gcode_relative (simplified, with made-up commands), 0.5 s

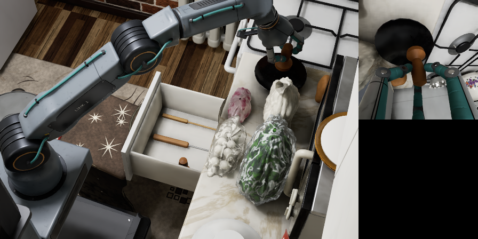R 544 -576 484, 22 -39 -89, 90 -27 34, 28, tips 0 -22 145, 20 11 145, -19 10 146. Camera -507 -623 1703, 51 18 -84, 32 -95 -1

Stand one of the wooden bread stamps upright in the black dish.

G91 G1 X1.7 Y-1.8 Z-12.5 A-1.3 B0.4 C0.0 S13.3
